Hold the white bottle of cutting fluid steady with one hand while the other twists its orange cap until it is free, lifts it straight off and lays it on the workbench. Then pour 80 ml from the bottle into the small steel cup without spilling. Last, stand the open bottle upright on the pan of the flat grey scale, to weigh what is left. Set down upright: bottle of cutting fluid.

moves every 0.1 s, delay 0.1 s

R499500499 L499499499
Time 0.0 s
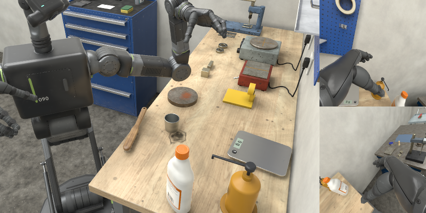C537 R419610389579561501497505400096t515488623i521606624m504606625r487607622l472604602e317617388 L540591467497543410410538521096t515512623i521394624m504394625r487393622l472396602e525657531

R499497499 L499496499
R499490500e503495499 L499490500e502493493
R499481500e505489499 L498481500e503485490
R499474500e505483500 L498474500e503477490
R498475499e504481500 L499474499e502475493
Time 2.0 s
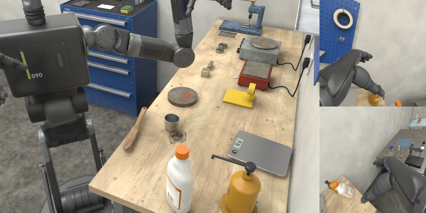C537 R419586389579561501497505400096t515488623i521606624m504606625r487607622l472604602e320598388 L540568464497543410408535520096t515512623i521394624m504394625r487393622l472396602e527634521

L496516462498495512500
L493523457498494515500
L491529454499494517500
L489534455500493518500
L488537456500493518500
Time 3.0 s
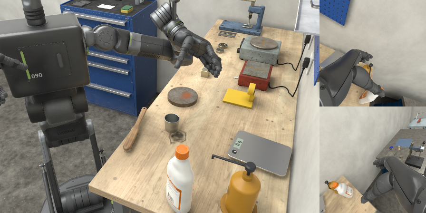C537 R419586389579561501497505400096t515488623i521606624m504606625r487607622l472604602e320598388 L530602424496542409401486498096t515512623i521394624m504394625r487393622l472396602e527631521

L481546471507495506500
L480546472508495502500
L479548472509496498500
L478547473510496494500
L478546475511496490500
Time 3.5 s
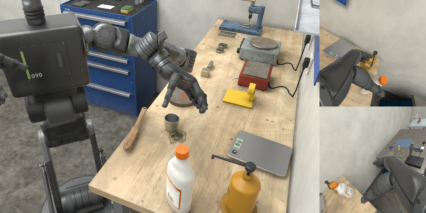C537 R419586389579561501497505400096t515488623i521606624m504606625r487607622l472604602e320598388 L522624411502552415402484488096t515512623i521394624m504394625r487393622l472396602e528635509

L481542479510497489500
L487536482507498490500
L495530486504499493500e494512491
L499525490e497507498
L501514495e499504502
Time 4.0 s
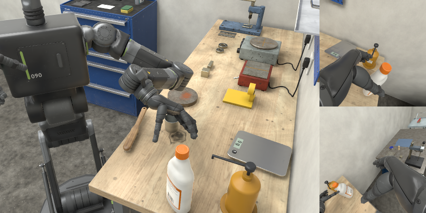C537 R419586388579561501497505400096t515488623i521606624m504606625r487607622l472604602e320598388 L516644401514561422401501483096t515512623i521394624m504394625r487393622l472396602e523646495

hold
L500499501
hold
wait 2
L499498501
L498497501
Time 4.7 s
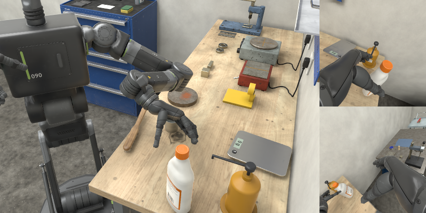C537 R419586388579561501497505400096t515488623i521606624m504606625r487607622l472604602e320598388 L517646401514562422401500483096t515512623i521394624m504394625r487393622l472396602e522647496

hold
hold
hold
L500509496498496500500t500496501i500505501m500505500r500505500l500503502
L501520491496492499500
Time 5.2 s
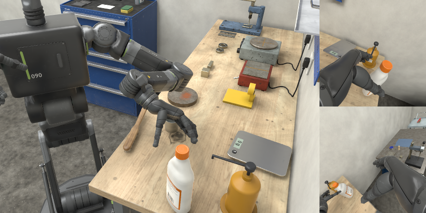C537 R419586388579561501497505400096t515488623i521606624m504606625r487607622l472604602e320598388 L517645401514561422402500483096t515512623i521395624m504394625r487393622l472396602e522647495

L501530486494488498500i500505501m500505500r500505500l500503502
L502535484493485497500t500493500i500506500m500505500r500505500l500504502
L502538483493485497500t500494500m500505500r500505500e480524481
L503537484493487498500t500495500i500504500m500505500r500505500l500503501e477526484
L504533486495492499500t500495500i500505500m500505500r500505500e478524490
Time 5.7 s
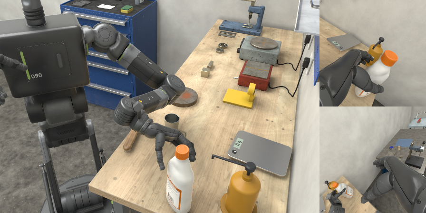C537 R419586388579561501497505400096t515488623i521606624m504606625r487607622l472604602e320598388 L519663392535551422408501460083t515502624i521405625m504403625r488403622l472402606e513660487

L505529488498496500500t500494500i500505500m500505500r500505500e483518496
L505522491t500494500i500504500m500505500r500505500l500504502
L504517493t500494500i500505500m500505500r500505500l501509504
L502512495t500495500i500505500m500505500r500505500l501514503
L501508497t500495500i500505500m500505500r500505500l501510502
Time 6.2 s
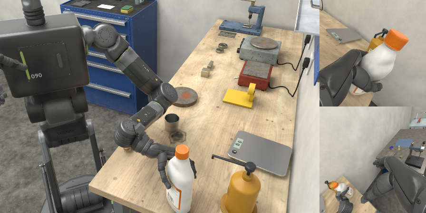C537 R419586388579561501497505400096t515488623i521606624m504606625r487607622l472604602e320598388 L522675387538550422410500457067t515494624i521413625m504411625r488411622l473412609e507665485

L500504499t500495500i500505500m500505500r500505500
Lt500495500i500505500m500505500r500505500l500503500
Lt500495500i501500500m500505500r500505500l500504500
Lt500496500i500499500m499500500r500501500
Lt500499500i500501500m499500500l500501500
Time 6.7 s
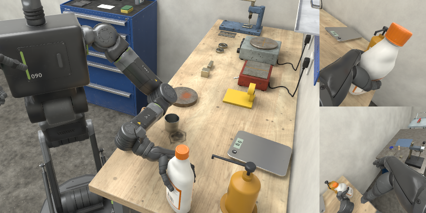C537 R419586388579561501497505400096t515488623i521606624m504606625r487607622l472604602e320598388 L522676387538550422410500456057t515488624i521416625m504416625r488416622l473419609e507666485

Lt500484498i499509499m500504499r500502500l500499500
Lt502469494i499517498m501510498r500504500l500501500
Lt503459489i499522497m501513498r500506500
Lt503461489r500506499
Lt503460487i500524496m500514497r500507499l500502500
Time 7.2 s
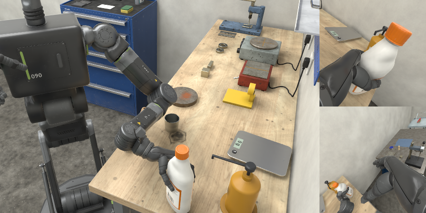C537 R419586388579561501497505400096t515488623i521606624m504606625r487607622l472604602e320598388 L522676387538550422410500457052t516485624i521418625m504417625r488417622l473419609e507666485

hold
L500498501500500500500l500502500
Ll500503500
hold
hold
hold
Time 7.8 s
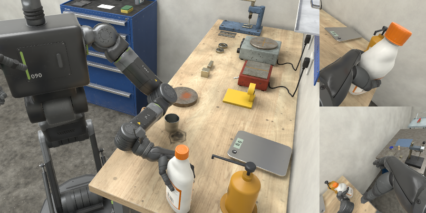C537 R419586388579561501497505400096t515488623i521606624m504606625r487607622l472604602e320598388 L522676387538550422410501457051t516485624i521419625m504418625r487418621l473421609e507666485

hold
hold
hold
Rt500505501i500495501m500494500r500495500l500496502 L500492502
Rt500511501i500489501m500489500r500489500l500492504 L500486502
Rt500511501i500488501m500488500r500488500 L500475501
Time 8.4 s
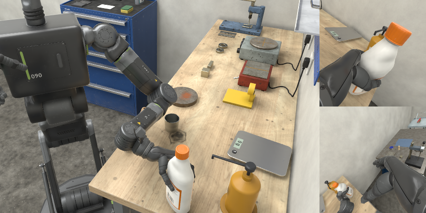C537 R419586388579561501497505400096t515491624i521602625m504603625r488604622l472602604e320598388 L522676387537551422410500457051t515485624i521419625m503418625r487418621l472421609e507665485

R499499502t500512500i500488500m500488500r500488500l500495503 L497468501499501500500
R502501503500500502500t500512500i500489500m500488500r500488500l501494503 L489469505500507500500e510490502
R508504505500501505500t500506500i500498500m500499500r500494500l501493503 L480478508500513500500e513490512
R514508507500501509500t501519499i500491500m500495500r500495500l501491502 L474487510500518500500e513492521
R519510508501502511500t500503500i500497500l500498501 L472495511500519500500e511494524
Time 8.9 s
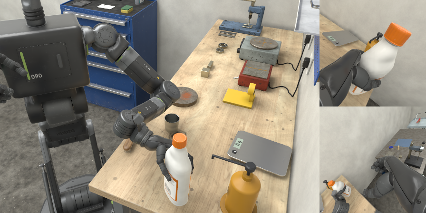C537 R421588389576565501496505400065t515508624i521587626m504589625r488587622l473591609e325596387 L517664388528550418405500467051t515485624i521419625m503418625r487418621l472421609e512662488

R523512508501502512500t500513499i500492499m500494499l500497500 L472499511500520500500t502459487m501513498l501503500e511493525
R525514509501502514500t499494500i500501500m500498500e536478499 L471500510500520500500e511492525
R526515510501502515500i500502500l500497500e533469505 L470500510500521500500e511490524
R525514510501502515500l499501499e530462510 L470499510500521500500e511488523
R525515510500502515500e530462513 L470499510500521500500e511486522
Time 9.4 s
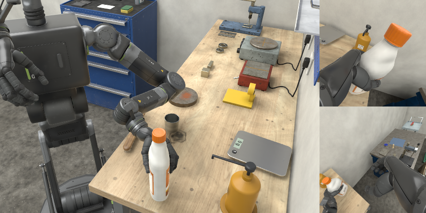C537 R433596393559581500492506400056t515512624i521583625m504584625r488585622l473583611e342583388 L502665392499550413400500502051t514485624i521419625m504418625r487418621l472420609e517658501

R525514510500502515500e535468513 L470499509500520500500e510486519
R526515510501502515500l499504498e538471515 L471499509500520500500e509485517
R526515509501502514500l499504498e539476516 L471500509501520500500e509485516
R526515509501502514500l499504498e540476520 L470499509500521499500e509484514
R525515509501501515500e542481521 L470500508500520499500e508485512
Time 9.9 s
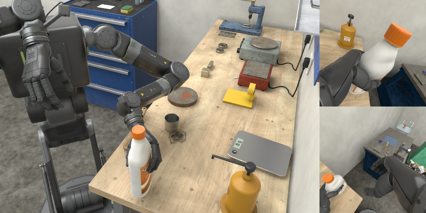C537 R446604397536593499487504401058t514510624i521583625m504584625r488585622l473583611e361569396 L486666396469550419407500536051t514485624i521419625m504418625r487418621l472420609e521651510

R525515510501502515500e544482525 L470499508500520500500
R526516510501502515500e546489525 L470499508501521500500
R526516509500502514500e547498524 L471500508501520500500
R525517509500502514500 L472500507500519500500
R521518508501501512500 L475499506500517500500t504459487l500503500
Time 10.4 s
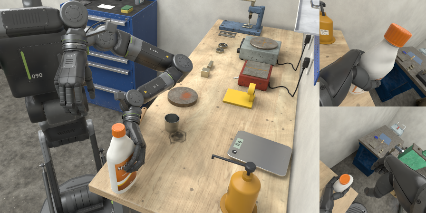C537 R458612401513599500484502401058t514510624i521583625m504584625r488585622l473583611e378564406 L472668400445550433423500563051t514485624i521419625m504418625r487418621l472420609e523646512

R515520506501501509500 L479498505500515500500
R507519503e519515503 L483498505500511499500
R501516502e509513497 L487498504500508499500
R498509501
L496497501500502500500
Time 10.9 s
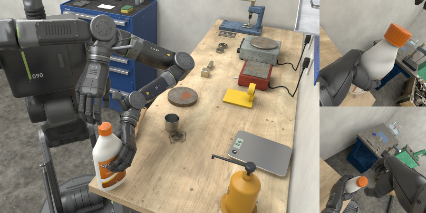C537 R465622404500600501482500402058t514510624i521583625m504584625r488585622l473583611e391570410 L462669403431550447439500579051t514485624i521419625m504418625r487418621l472420609e525643512

R498499501
hold
hold
hold
hold
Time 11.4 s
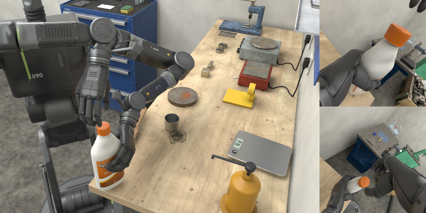C537 R464623404500600500482500402058t514510624i521583625m504584625r488585622l473583611e391571410 L462669403430550448440500580051t514485624i521419625m504418625r487418621l472420609e525643512

R496498501 L497497500t505459487m501513497l501504500
L497498500
hold
R498498501
hold
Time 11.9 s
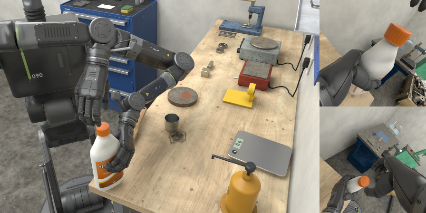C537 R464622404500600500482500402058t514510624i521583625m504584625r488585622l473583611e391571409 L461669402430550448440500580051t515485624i521419625m504418625r487418621l472421609e524644511

hold
R498507501t501504500i500496500m500496500r500496500 L499497502500500499500
R498515501t501506500i500495500m500495500r500495500l499503498
R498522501i500495500m500495500r500495500l499503498 L500497501501500498500
R498522501t500504500i500495500m500495500r500495500l499503498
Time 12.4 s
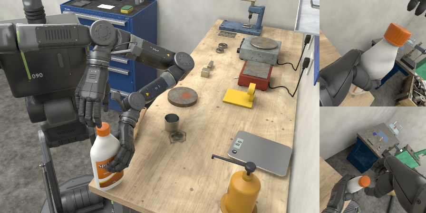C537 R464626404500600500482501402050t515514624i521580625m504580625r488581622l473583611e391573408 L461669403431550448440500580051t515485624i521419625m504418625r487418621l472421609e525643511

R497519501t500504500i500495500m500495500r500495500l499503498 L500496501
R498515501t500504500i500495500m500495500r500495500l499503498
R498510501t500504500i500495500m500495500r500495500l499508498e503509497 L499497502500500499500
R498506501t500504500i500495500m500495500r500495500e503510497
Ri500495500m500495500r500495500e502507498
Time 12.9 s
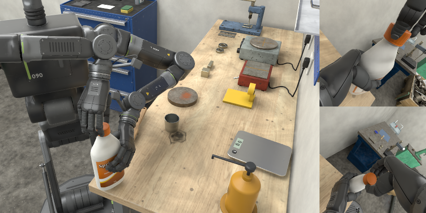C537 R464635404500600500482500402037t515520624i521572625m504572625r488573622l473586610e392577406 L462669403431552449440501580051t515485624i521419625m504418625r487418621l472421609e525643511

Rt500499500i500494500m500495500r500495500
R498499501t500501500i500499500m500499500r500494500 L499496501
Rt501516497i500493498m500497499
Rt503532490i499486495m500494497l500499500
Rt504541484i499479493m500490496l500498501
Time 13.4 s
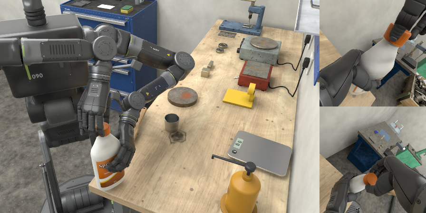C537 R464635404500600500482500402034t515520624i521569626m504569626r488566622l472590609e392578406 L462669403431552449440501580051t515485624i521419625m504418625r487418621l472421609e525643511

Rt504538485m500489496
Ri499476492m501487495r500498500l500498501
hold
Rr500499500l501500500
hold
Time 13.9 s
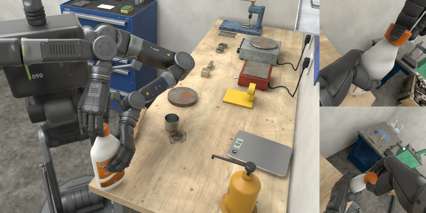C537 R464635404500600500482500402030t515524624i521570625m504570625r488563622l472588610e392578406 L462669403431552449441500580051t515485624i521419625m504418625r487418621l472421609e525643511

hold
hold
hold
L499496501
hold
hold
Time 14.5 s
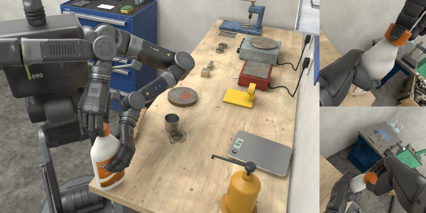C537 R464635404500600500482500402030t515524624i521570625m504570625r488563622l473588610e392578406 L462669403431552449440500580051t515485624i521419625m504418625r487418621l472421609e525643511

R498499501500494500500 Lt503459486r501506500l501504500
R498499501500487500500
R498499501500478500500
R498499502500470500500e480510481
R497499502500460500500t499536485m501488496
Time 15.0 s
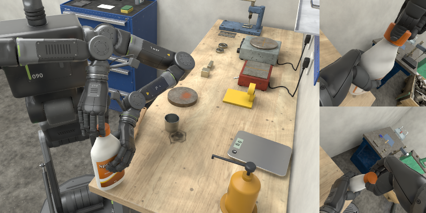C537 R464635404500600500498500400030t519524624i521570625m504569625r488563622l473588610e389577404 L462669403432552449440500580051t515485624i521419625m504418625r487418622l472422609e525643511

R497499501500454499500t495536486
R497499501500451499500t490535486i501475492m501491497
R497499503500449500500t484535486 L499497502
R497499503500448500500t481534486i501473491 Lt500459486r501506499l501501500
R497500502500449500500
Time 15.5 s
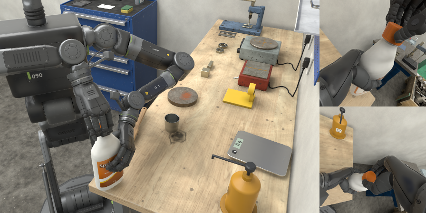C537 R463635404500600500573500432029t522526624i522571626m503569625r488563622l473588610e369585390 L462669403432552448439501580051t516486624i521419625m504419625r487419622l473422609e525643511

R497500500500455499500t496534486i499475492m502486495
R497500499500462500500
R497499499501471500500t506534486i499477492m501483494
R497499500501479500500t508534486 Ll500503501
R497500500500489500500
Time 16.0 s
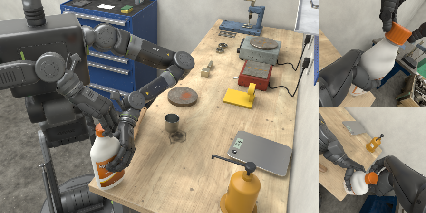C537 R463635404501600500600499492030t508525623i523568625m505572626r488563622l473588610e362595386 L462669403431552449440500580051t515485624i521419625m504419625r488419622l473422609e525643511

R497500500500496501500t509535487
hold
R498499500 Ll500502500
Rt508536486m500485495
Rt504519495i498489497m500492498
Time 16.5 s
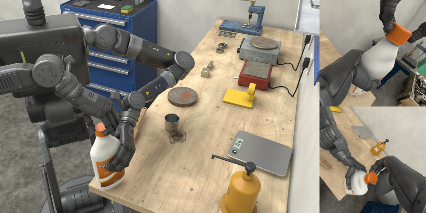C537 R463635404501600500600499499030t510524624i523568625m504571625r488563622l473588610e362596386 L462669403431552449440500580051t515486624i521419625m504419625r488418622l473421609e525643511

Rt499500500i500499500m501500500
R498499501500503501500t499499500i500501500m500501500r500501500l500501500
R498499501500508500500t499499500i500501500m500502500r500502500l500502499
R498500501500517500500t500499500i500502500m500502500r500503500l500503499
R499500501500527500500t500498500i500502500m500502500r500504500l500504499
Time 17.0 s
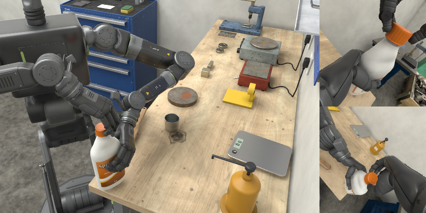C537 R463635404500600500600500491035t510522624i523571626m504573626r488565622l473588610e362594386 L462669403431552449440500580051t515486624i521419625m504419625r488418622l473421609e525642511

R499499501500536501500t502491500i499508500m500508500r500508500l500508497
R500498502500543500500t503491500i499511499r500514500l500509496
R500498502499547500500t504494500i498509499m500505499l500506497
R500498502500549500500i498503500m500501500l499502499
R500499500500550500500i499499500l500499501
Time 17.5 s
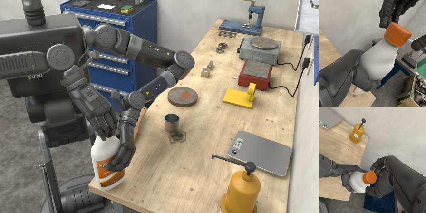C537 R463635404500600500572500431053t514513624i522583625m504581625r488579622l473598605e373583392 L462669403431552449440501580051t514486624i521420625m504419625r488418622l473421609e525642512

R500499500500549500500i500498500r500501500l500496502
R500499501500546500500
R499498501500541500500i500499500l500497501
R498498501500533500500l500497501 Lt504458487i499521496r500506499
R498499500500525500500l500497501
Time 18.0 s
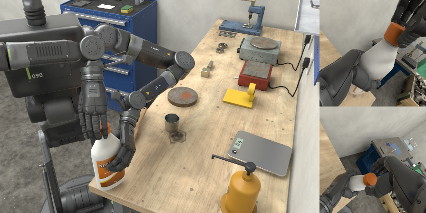C537 R464635404500600501508500400053t514513624i521581625m504581626r488581622l472594607e387579401 L462669403431552449440500580051t514486624i521420625m504419625r488418622l473421609e525643511

R498499500500516500500l500497501
Rl500496501
Rl500496501
Rl500496501
Rl500496500
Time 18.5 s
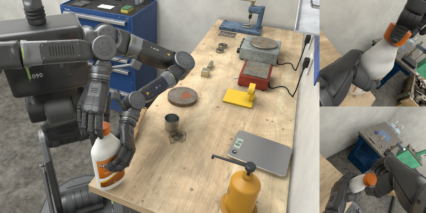C537 R464635404500600500483500401052t514513624i521580625m504581626r488581622l472588609e392580405 L462669403431552449440501580051t514486624i520420625m504419625r487418622l472421609e525643511

R499499502500500500500t501503500i500497500m500497499r500497500
R499499501500501500500t501505500i500495500m500494499r500495500l500496500
R498499500m500495500r500495500l500495500
R498499499t500504500i500496500m500496500r500495500l500495500
Rt500503500i500496500m500496500r500495500l500495500
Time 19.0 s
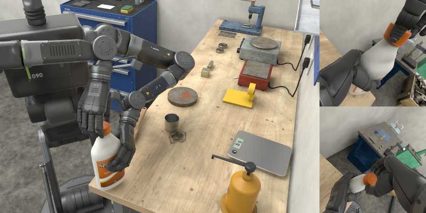C537 R464635404500600500482501402043t515517624i521576625m504576625r488576622l472581609e392580405 L462669403431552449440501580051t514486624i520420625m504419625r487418622l472421609e525643511

Rt500499500i500496500m500495500r500495500l500495500
Ri500496500r500495500l500495500
Ri500496500m500496500r500495500l500495500
Ri500496500m500495500r500495500l500495500
Ri500496500r500495500l500495500
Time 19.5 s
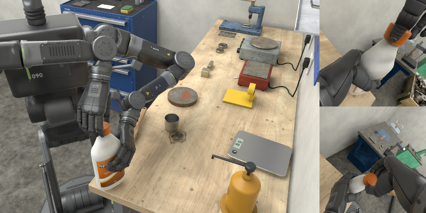C537 R464635403500600501482501402038t515516624i521569625m504569625r488568622l472573609e392580405 L462669403431552449440500580051t514486624i520420625m504419625r487418622l472421609e525643511

Ri500496500m500495500r500495500l500495500
R498499501500495500500i500496500m500495500r500495500l500495500
R498499501500488500500t500502500i500501500m499500500r500497500l500495500
R498498502500478500500t501518498i499494499m500498499r500499500
R498498502500469500500t502533492i499486496m500495497
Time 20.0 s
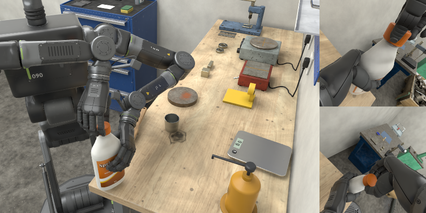C537 R464635403500600501489501401035t516515624i521566625m504564626r488561622l472566609e391579404 L462669403431552449440501580051t514486624i520420625m504419625r487418622l472421609e525643511

R497498502500460499500t503541485i499479492m501489495
R497499501500454499500t502538486i499477491
R497499501500451499500t502538485i499474490m501484494r500497500l500497500
R498499501500450500500t501538486
R498498502500450500500
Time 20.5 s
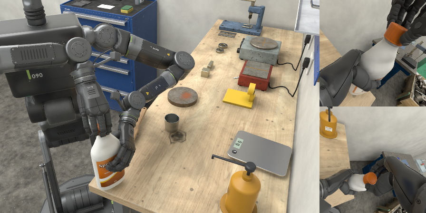C537 R463635404500600500561500421030t517522624i521568626m504566625r488560622l472563609e372583392 L462669403432552449440500580051t514486624i520420625m504419625r487418621l472421609e525643511

R498498502500451500500
R497498501500456499500
R497499501501462499500 Lt505458486i501522496l499503500
R497499501501471499500
R498499501501479500500
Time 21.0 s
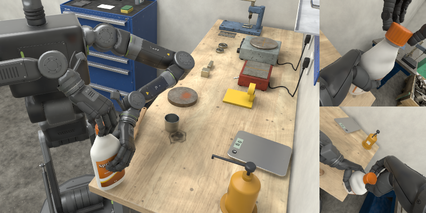C537 R463635404500600500599500484030t516522624i521568626m504566626r488558622l472561609e362593386 L462669403432552449440501580052t514486624i520420625m504419625r487418621l472421609e525643511

R498499501500489500500
hold
hold
R497499501501499501500t500529491i499480494m501488496
R498499501500500501500t500510498i500493499m500496499
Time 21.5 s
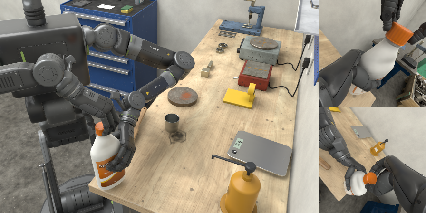C537 R463635404501600500600499498030t516522624i521568626m504566626r488558622l472561609e362595386 L462669403432552449440501580052t515486624i521420625m504419625r487418621l472421609e525643511

R498499501500505500500t500499500i500501500m500501500r500501500l500501500 Ll500504500
R498499501500513500500t500499500i500501500r500502500l500502500
R498499501500523500500t500499500i500502500m500501500r500503500l500503500
R499499501500531501500t501498500i500502500m500502500r500503500l500503500
R499499501500539501500t501496499i499505499m500505499r500507500l500507500
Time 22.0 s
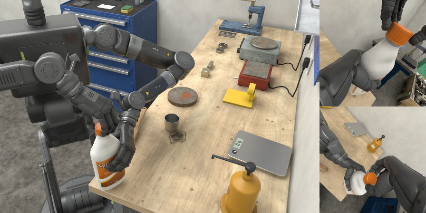C537 R463635404501600500598500482035t516519624i522570626m504569626r488560622l472563609e363592387 L462669403432552449440501580051t515486624i521420625m504419625r487418621l472422609e525643511

R500499501500545500500t500493500i499511499m500511499r500513500l499516500
R500498501500549499500t499494500m500512499r500518500l500513500
R500499500500550500500t499497500i500505500m500507500l501511500
R499498500500549500500m500501500l501506500
R499499500500548500500i500499500
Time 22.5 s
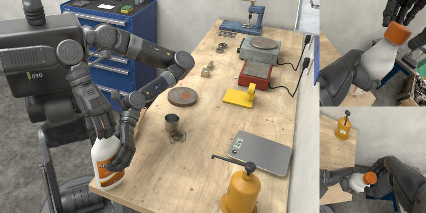C537 R464635404500600500552500415054t516513624i521581625m504582625r488580622l472580609e378580396 L462669403431552449440501580051t515486624i521420625m504419625r487419621l472422609e525643511

R498498500500544500500
R498499500500538500500t500501500
R498499501500529500500
R498499501500521500500
R498498501500511500500
